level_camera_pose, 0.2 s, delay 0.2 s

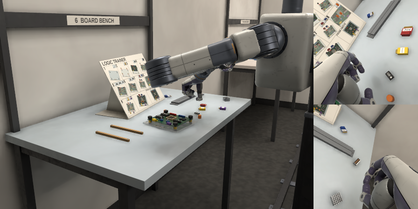R 392 270 1652, 0 100 0, -75 0 66, 0, tips 17 40 105, 20 53 107, 7 44 62, -10 43 56, -22 42 51. L 173 350 1336, -1 100 3, 53 3 -85, 22, tips 17 -21 107, 17 -73 108, 6 -44 74, -10 -40 66, -22 -39 60. Base. Camera 433, 0 27 96, 100 0 0
R598567663500600500425500566000t500500500i500500500m500500500r500500500l500500500 L543588584499600503553503415022t500500500i500500500m500500500r500500500l500500500 B500500500

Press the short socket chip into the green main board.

Rt502511493i502490493m500500504r500499503l501499503 L550600590498600502566502425022l501500500
